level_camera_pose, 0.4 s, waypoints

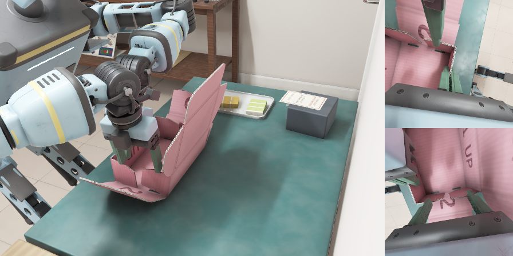R -143 498 650, 7 99 11, 91 -2 -41, 84. L -195 534 735, -17 91 -38, -91 1 42, 3. Base. Camera 583, -3 54 84, 100 5 0
R464624413507599511591498459084 L451633434483591462409501542003 B500500500

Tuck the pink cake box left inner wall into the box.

R462627413505599512591501459084 L451634433484591462409501542000
